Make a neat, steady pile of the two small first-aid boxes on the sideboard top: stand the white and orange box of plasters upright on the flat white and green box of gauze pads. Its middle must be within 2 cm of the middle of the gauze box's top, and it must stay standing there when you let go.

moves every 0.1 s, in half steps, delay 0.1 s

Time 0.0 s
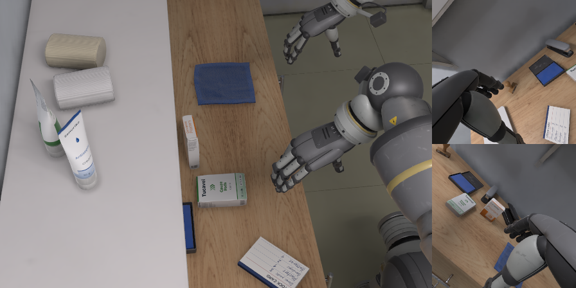C550 R547710480500600500401500484080t513490603i518589604m503590605r489590602l476588586e621640540 L534690391500600500599500516081t513510603i518411604m503410605r489410602l476412586e579660319

hold
R490504498t500503501i500497501m500496500r500496500l500497501
R475510494500498500500t500507501i500493501m500493500r500493500l500495503
R464514488500496500500t500510501i500490501m500490500r500490500l500493504
R457516487500496500500t500511500i500490500m500489500r500490500l500494503e453574512
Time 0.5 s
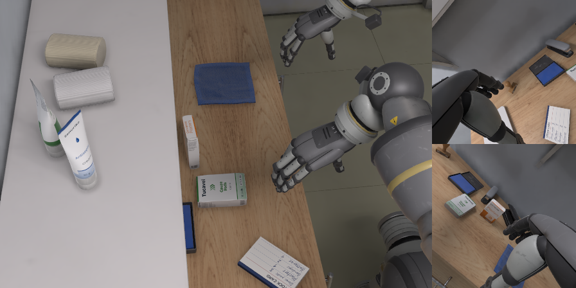C550 R544711479500600500401500483076t513495605i518583606m503584605r490584602l476584588e618643541 L534689391500600500599500516081t513510603i518411604m503410605r489410602l476412586e579660319

R455516487t500511500i500490500m500489500r500489500l501494503e456562509
R456518489500498500500t500506500i500497500m500498500r500494500l501495502e451510489
R448522486500496500500t500501500m500499500r500499500l500496501e444458473
R434524479500494500500t500502500i500499500m500498500r500499500l500499500
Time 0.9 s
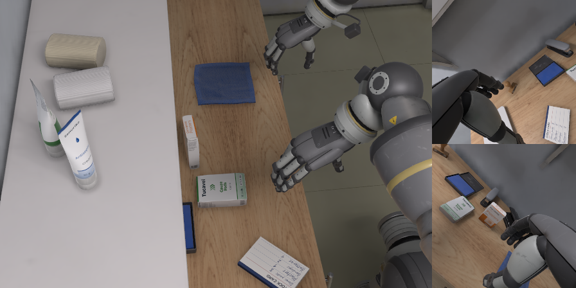C550 R534715477500600500402500481056t513506605i518574606m503575605r490573602l477577591e608652541 L534690391500600500599500516081t513510603i518411604m503410605r489410602l476412586e579660319

R423530475500494500500t500511500i500495500r500498500l500498500
R413534473500494500500t502529495i500486499m500493499
R406538472498492501500t500499500i500499500m500498500
R404538471498492501500i500503500
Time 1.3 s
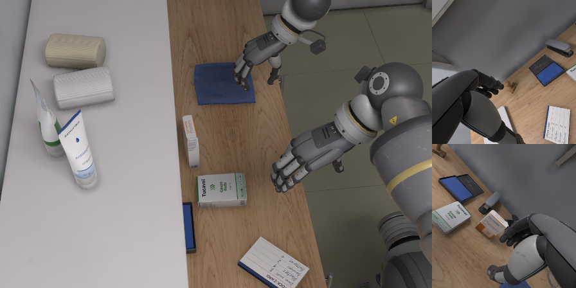C550 R517721471501600500403501477032t514523603i518566605m503570605r490572602l477574591e591642530 L534690391500600500599500516081t513510603i518411604m503410605r489410602l476412586e579660319

R401538470501492502500
R399536471501492502500
R404532471501492502500e429522431
R417526476498494501500e445530446
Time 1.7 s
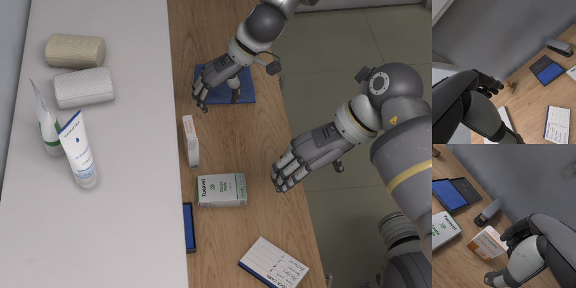C550 R496729464500600500404500471050t513508605i518571605m503571605r490572602l477574591e572641514 L534690391500600500599500516081t513510603i518411604m503410605r489410602l476412586e579660319

R434520484498496501500
R454514490
R471508493501498502500
R486502498
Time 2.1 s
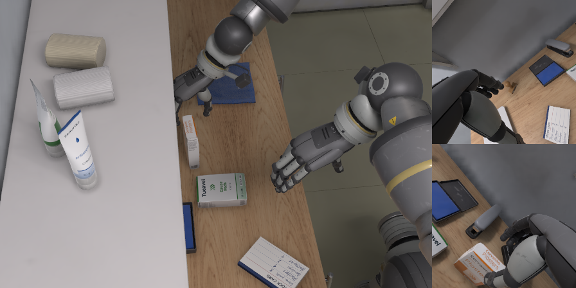C550 R484733461500600500405500468051t513508605i518571605m503571605r490572602l477574591e563647504 L534690391500600500599500516081t513510603i518411604m503410605r489410602l476412586e579660319

R496500500
R500500500
hold
R500502500t500502500i500498500m500498500r500498500l500497500
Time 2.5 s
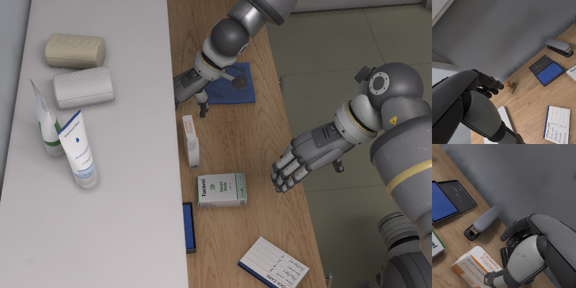C550 R483733460500600500405500467051t513508605i518571605m503571605r490572602l477574591e562648503 L534690391500600500599500516081t513510603i518411604m503410605r489410602l476412586e579660319

R501512502t500505500i500495500m500495500r500495500l500494500
R501524502m500495500r500495500l500494500
R501540502t500504500i500495500m500495500r500495500l500495500
R500550500t500500499i500499500m500499500r500496500e489532496
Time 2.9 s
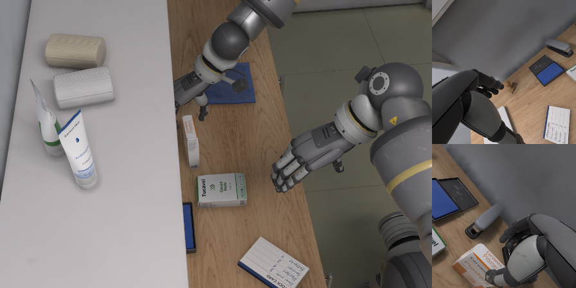C550 R483737461500600500405500467042t513512605i518567605m503566605r490567602l477568591e561649502 L534690391500600500599500516081t513510603i518411604m503410605r489410602l476412586e579660319

R500550500t500505500i500497500m500499500l500499500e492540501
R501542502t500501500m500498500l500498500e491534500
R503530501t500504500i500495500m500495500r500496500l500495500
R500520500t500504500i500494500m500495500r500495500l500494500
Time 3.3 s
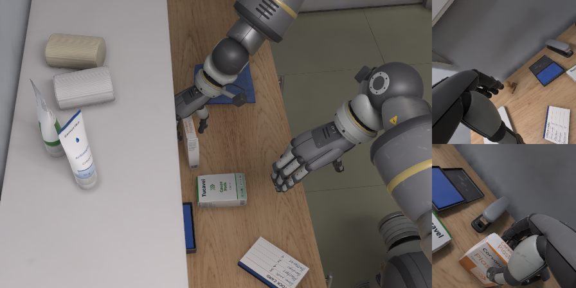C550 R483747461500600500405500467036t513515604i518563606m503564605r490564602l477565592e559656502 L534690391500600500599500516081t513510603i518411604m503410605r489410602l476412586e579660319

Rt500505500i500494500m500495500r500495500l500495500
R500502500t500504500i500494500m500495500r500495500l500495500
Rt500504500i500494500m500495500r500495500l500495500
Rt500504500i500494500m500495500r500495500l500495500
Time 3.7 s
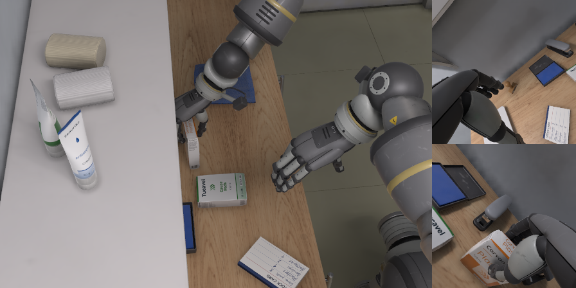C550 R483748461500600500405500467025t513519605i518557606m503557605r490557602l477558592e558658501 L534689391500600500599500516081t513510603i518411604m503410605r489410602l476412586e579660319

Rt500499500i500500499m500495500r500495500l500495500
Ri500500499m500495500r500495500l500495500
Rt500505499i500496499m500500499r500494500l500495500
Rt501511498i500493499m500500499
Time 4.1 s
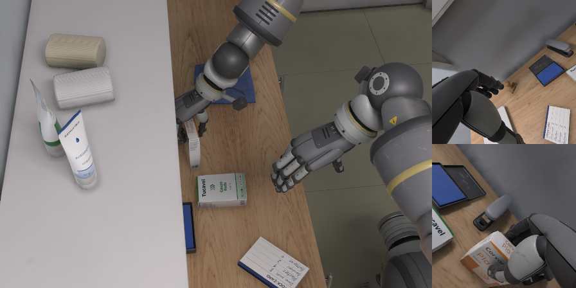C550 R483748461500600500405500468024t513517605i518555605m503553606r490551602l477551592e558658501 L534690391500600500599500516081t513510603i518411604m503410605r489410602l476412586e579660319

Rt501515497i500492499m500499499r500498499
Rt501516497i500492498m500497499r500497499
R500496500t500515497
R500484500
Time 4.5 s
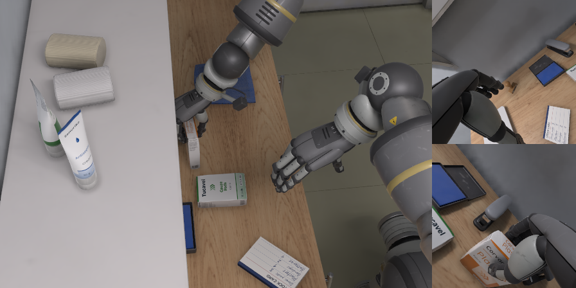C550 R483748461500600500405500467021t513520605i518554606m503553605r489550603l477549592e558658501 L534690391500600500599500516081t513510603i518411604m503410605r489410602l476412586e579660319

R501466497500502500500i499491497
R509444485500504500500
R519434469500506500500
R532442448500508500500
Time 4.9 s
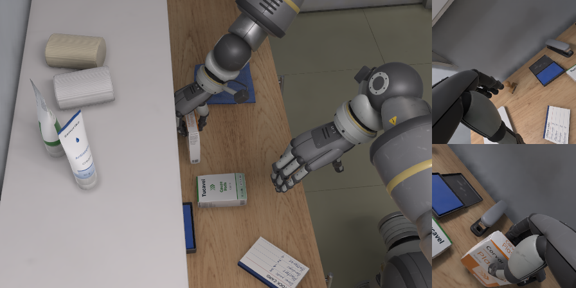C550 R484740459500600500405500469020t513520605i518553605m503553605r489550603l477549592e560653502 L534689391500600500599500516081t513510603i518411604m503410605r489410602l476412586e579660319

R543460430501508497500e505478496
R548476421501510497500e498498495
R549494423500510500500e491502484
R541512435500508500500
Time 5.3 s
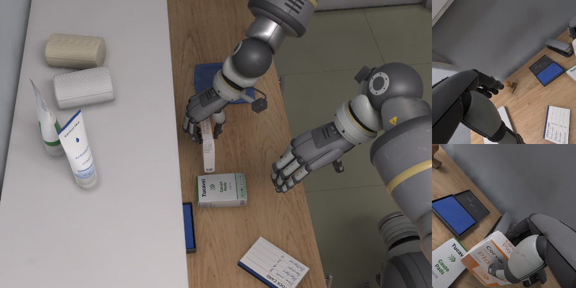C550 R493732444501600500403501476020t513520605i517553605m503552605r489550603l477549592e561648502 L534690391500600500599500516081t513510603i518411604m503410605r489410602l476412586e579660319

R529524452500506500500
R514528474
R508524490500504500500
R503512497
